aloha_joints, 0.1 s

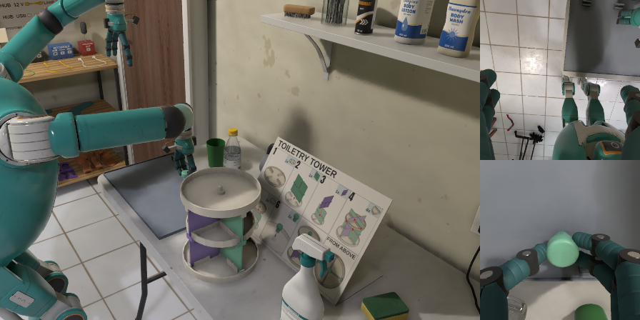R joints 105 35 -91 71 -88 73 149, 572 -60 781, 1 -2 -100, 1 100 -2, 23, tips 0 -19 144, 12 20 146, -12 21 147. L joints 127 65 -63 89 -67 115 -30, 473 186 1163, 0 0 -100, 0 -100 0, 126, tips 0 75 145, 12 -74 147, -12 -74 147. Torso joints 420. Base. Camera -109 -1228 1571, 55 69 -48, 79 -61 2
[2.209, 1.142, -1.096, 1.562, -1.166, 2.010, -0.521, 1.00, 0.000, 0.075, 0.145, 0.012, -0.074, 0.147, -0.012, -0.074, 0.147, 1.829, 0.615, -1.581, 1.243, -1.528, 1.270, 2.602, 0.18, 0.000, -0.019, 0.144, 0.012, 0.020, 0.146, -0.012, 0.021, 0.147, 0.420, 0.000, 0.000, 0.000]

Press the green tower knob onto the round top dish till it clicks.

[2.209, 1.142, -1.096, 1.562, -1.166, 2.010, -0.521, 1.00, 0.000, 0.075, 0.145, 0.012, -0.074, 0.147, -0.012, -0.074, 0.147, 1.851, 0.631, -1.571, 1.263, -1.516, 1.291, 2.607, 0.06, 0.000, 0.012, 0.128, 0.012, -0.005, 0.135, -0.012, -0.007, 0.134, 0.420, 0.000, 0.000, 0.000]
